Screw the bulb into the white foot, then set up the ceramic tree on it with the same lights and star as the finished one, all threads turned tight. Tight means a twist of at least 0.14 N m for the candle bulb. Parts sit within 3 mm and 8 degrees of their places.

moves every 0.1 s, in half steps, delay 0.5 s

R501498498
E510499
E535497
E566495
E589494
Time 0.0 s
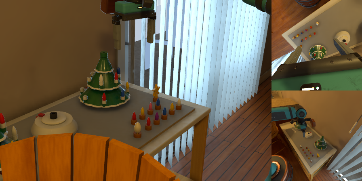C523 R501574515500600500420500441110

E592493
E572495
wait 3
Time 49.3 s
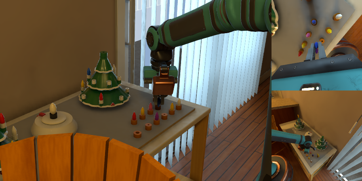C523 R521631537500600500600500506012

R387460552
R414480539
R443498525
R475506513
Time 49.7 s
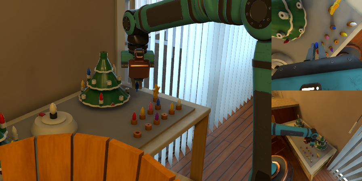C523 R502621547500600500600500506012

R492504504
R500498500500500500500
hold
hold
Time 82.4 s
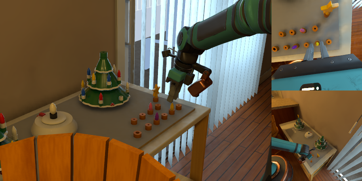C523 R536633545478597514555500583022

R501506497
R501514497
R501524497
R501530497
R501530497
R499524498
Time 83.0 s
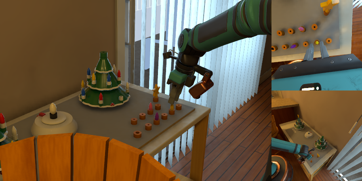C523 R536633544479597514555500583022

R499512498
hold
R501500497
R502498499500500500488
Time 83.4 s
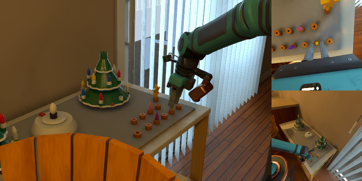C523 R536637544479597514555500583022

hold
hold
R499498498500500500497
R499498498501500502497
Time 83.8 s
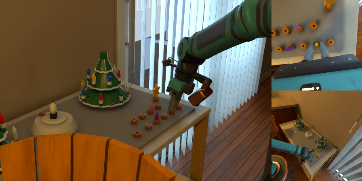C523 R536640544479597514555500583022

R499498498501500502497
R501496497500500500497
R501486497500500500497
R497472499500500500497
R481458503500500500497
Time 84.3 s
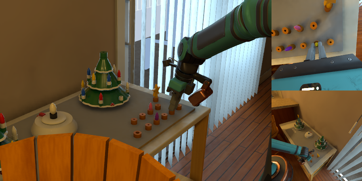C523 R536641544479597514555500583012

R457450512500500500497
R424452519
R400460526
R386468531500500500497
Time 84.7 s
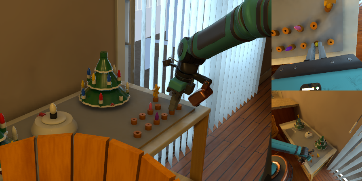C523 R536640544478597514555500583012

R380476532500500500497
R380478532501500502497
R379482531501500502497
R385488529501500502497
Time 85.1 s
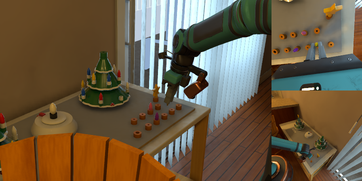C523 R532634545479597514555500583012

R395494527501500502497
R424506520501500502497
R453512512499500503497
R482510505499500503497
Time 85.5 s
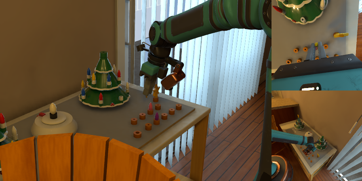C523 R514629551479597514556500583012

hold
R501500497500500500497
R501498497
hold
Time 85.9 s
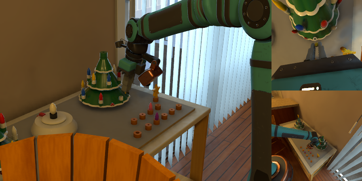C523 R494628556479597515556500583012

hold
R502500499
R502504499
R502510499
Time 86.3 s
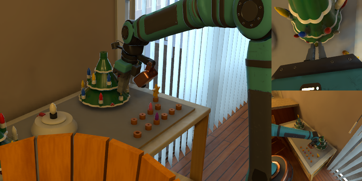C523 R490629557478597514556500583012

R501516497
R501516497
R501516497
R502512499
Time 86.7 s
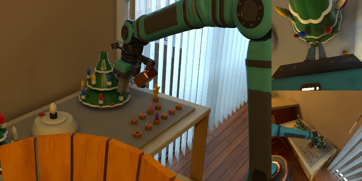C523 R490630557478597514556500583012

R502510499
R502506499
R499502498500500500510
hold
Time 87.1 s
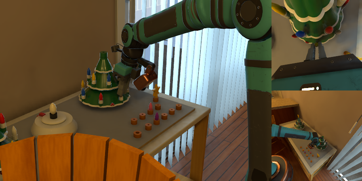C523 R490633557478597514556500583012

hold
hold
R502494499
R502484499
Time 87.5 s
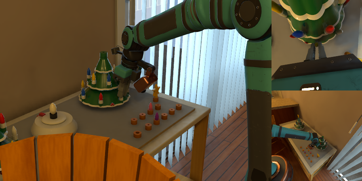C523 R490634557478597514556500583013

R506472498500496500500
R518454498501480497500
R535444498498460494500
R559452500495432489500
R577468504494410485500
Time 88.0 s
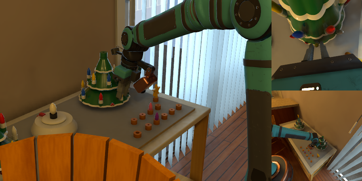C523 R490635557478597514556500583022

R588484513497394482500
R591490521501388479504
R588492533504386479500
R583492543505386480500
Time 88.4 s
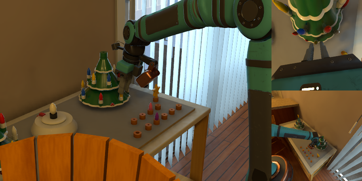C523 R493629557478597512548500588022

R576496553508392481500
R564502553511400485500
R547510541509426489500
R529516525506452492500
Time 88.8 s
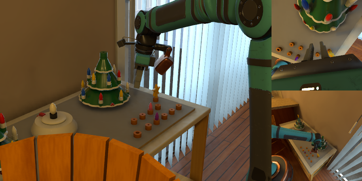C523 R506625559485599500494499600026

R512516510
R505508503
hold
hold
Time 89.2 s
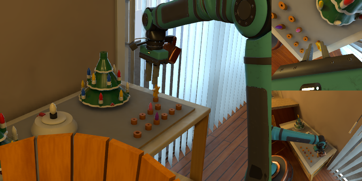C523 R518624566495600497441500581026

hold
R499510498
R499522496
R499534496
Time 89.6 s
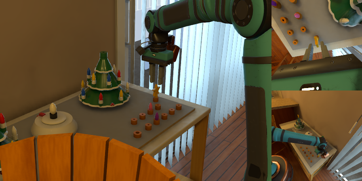C523 R523627571500600500421500561026

R500538497
R499536498
R500532497
R499518498
R500506497501500502481
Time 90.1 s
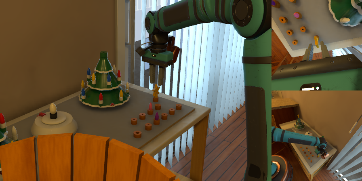C523 R523628571500600500421500561026

hold
R500498497
hold
R499496498
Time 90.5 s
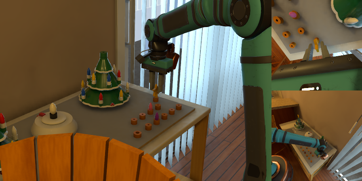C523 R523634570500600500421500561026

R499482498
R499462498
R496426498500494500500
R492394499500486500500
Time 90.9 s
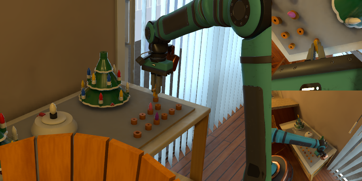C523 R523636570499600500421499561009

R479372499500464500500
R462366498500442500500
R441380498500412500500
R425400499500390500500
R417424502500374500500
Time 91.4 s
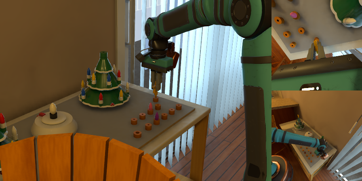C523 R523631570500600500421500561009

R413440501500368500500
R414448501500368500500
R413450500500368500500
R414452500500370500500
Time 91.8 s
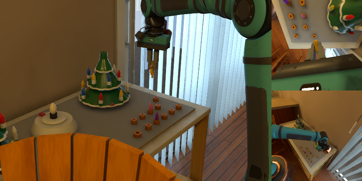C523 R517610571500600500407500536009

R413452501499370502500
R415452499499370501500
R415454501500370503500
R419458500501372502500
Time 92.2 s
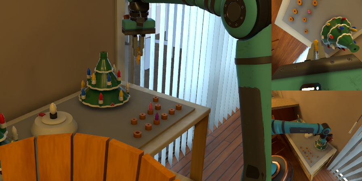C523 R505600571500600500404500472009

R424468500500382500500
R442484499500410500500
R464502499500442500500
R484508500
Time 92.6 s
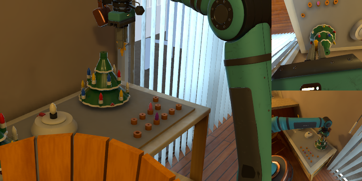C523 R489591572500600500459500409009

R496504499499490502500
hold
hold
hold
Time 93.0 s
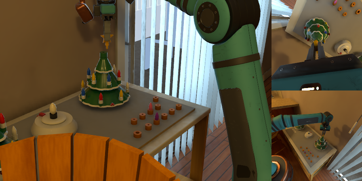C523 R477585572500600500521500402009

R501500498
R501504498
R503510499
R503514499
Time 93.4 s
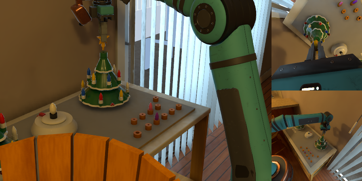C523 R473587572500600500538500408009

R503518499
R501518498
R501516498
R501512498500500500537
R501508498
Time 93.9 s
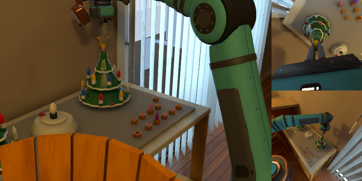C523 R473587572500600500538500407009

hold
hold
hold
hold
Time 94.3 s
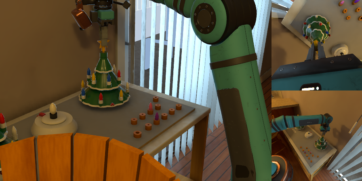C523 R473591572500600500538500407009

hold
hold
hold
hold
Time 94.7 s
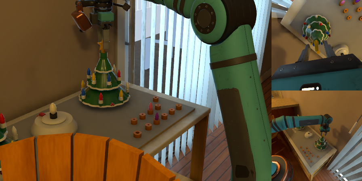C523 R473592572500600500538500407046

R501508498
R501520498
R501534498
R501540498
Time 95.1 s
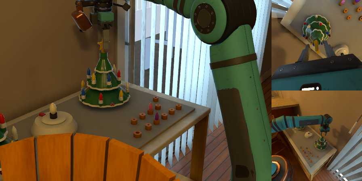C523 R473592572500600500538500407046

R502540496
R501532498
R501518498
R503508499500500500460
R503500499500500500460
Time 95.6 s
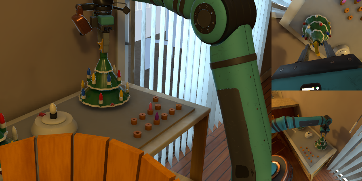C523 R473596572500600500538500407046

R501498498502500501460
R501496498502500501490
R501494498502500501490
R501482498500500500490
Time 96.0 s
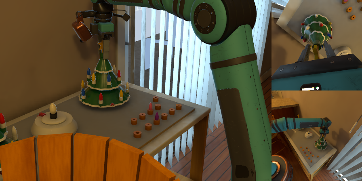C523 R473602572500600500538500407046

R499468497500504500500
R495448487502520501500
R488438476502540501500
R485436467502556501500
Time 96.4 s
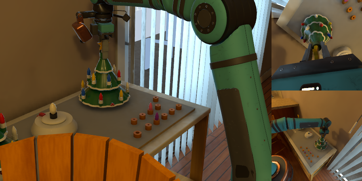C523 R473602572500600500538500407028

R481444465500564500500
R479456463500568500500
R478462463500568500500
R478464462502568500500
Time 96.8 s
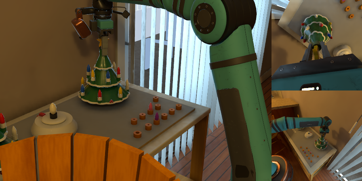C523 R473598571500600500533500405028

R480464462502568500500
R480466463502568500500
R480466462501568502500
R480466463501568502500
